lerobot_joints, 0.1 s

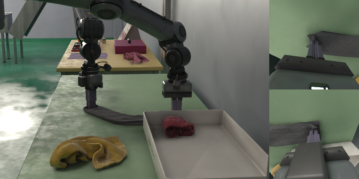R joints 83 12 -122 41 -61 20 51, 631 -227 819, 0 0 -100, 97 -26 0, 3. L joints 88 5 -121 97 -59 -5 18, 386 9 819, 0 0 -100, 30 -95 0, 2. Torso joints 437. Base. Camera 32 -1506 1260, 32 92 -24, 94 -33 0
{"right_j1.pos": 82.5, "right_j2.pos": 12.1, "right_j3.pos": -121.9, "right_j4.pos": 40.8, "right_j5.pos": -61.2, "right_j6.pos": 19.7, "right_j7.pos": 50.6, "right_grip.pos": 3, "left_j1.pos": 88.3, "left_j2.pos": 5.2, "left_j3.pos": -121.2, "left_j4.pos": 97.0, "left_j5.pos": -59.2, "left_j6.pos": -5.2, "left_j7.pos": 18.4, "left_grip.pos": 3, "t1.pos": 437.2, "forward.pos": 0.0, "left.pos": 0.0, "turn_left.pos": 0.0}

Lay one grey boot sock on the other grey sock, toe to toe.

{"right_j1.pos": 82.4, "right_j2.pos": 11.4, "right_j3.pos": -122.3, "right_j4.pos": 39.4, "right_j5.pos": -61.0, "right_j6.pos": 20.1, "right_j7.pos": 50.2, "right_grip.pos": 25, "left_j1.pos": 88.6, "left_j2.pos": 6.3, "left_j3.pos": -121.4, "left_j4.pos": 98.3, "left_j5.pos": -59.2, "left_j6.pos": -5.7, "left_j7.pos": 18.5, "left_grip.pos": 31, "t1.pos": 437.1, "forward.pos": 0.0, "left.pos": 0.0, "turn_left.pos": 0.0}
